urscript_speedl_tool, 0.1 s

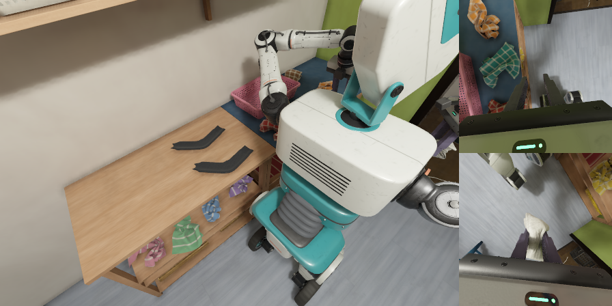R 655 592 485, 0 100 0, 19 0 98, 27. L 435 550 782, 20 97 16, 63 0 -77, 40. Base. Camera 773, -7 75 66, 100 9 0

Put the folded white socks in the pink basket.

speedl(in_tool([0.000, 0.000, 0.000, 0.00, 0.00, 0.00]), a=5) # right
rq_move(201) # right
speedl(in_tool([0.000, 0.000, 0.000, 0.00, 0.00, 0.00]), a=5) # left
rq_move(176) # left
set_base([0.000, 0.000, 0.07])
